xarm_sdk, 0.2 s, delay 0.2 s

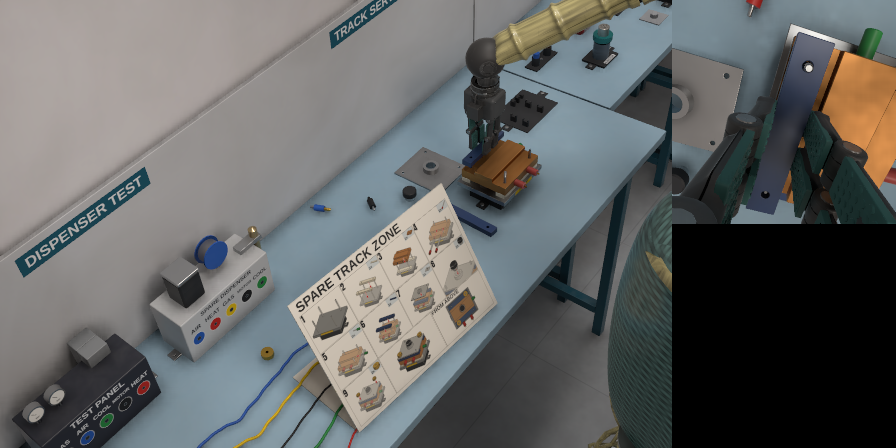R 749 -179 130, 0 1 -100, -98 -18 0, 24. Base. Camera -333 953 1440, 60 -38 -70, -62 -78 -11
arm.set_servo_cartesian([748.5, -178.8, 129.7, -179.8, 0.3, -79.4])
arm.set_gripper_position(180)
base.move(0.0, 0.0, 0.0)

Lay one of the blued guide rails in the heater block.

arm.set_servo_cartesian([748.1, -179.0, 120.0, -179.8, 0.1, -79.5])
arm.set_gripper_position(0)
base.move(0.1, 0.0, 0.0)
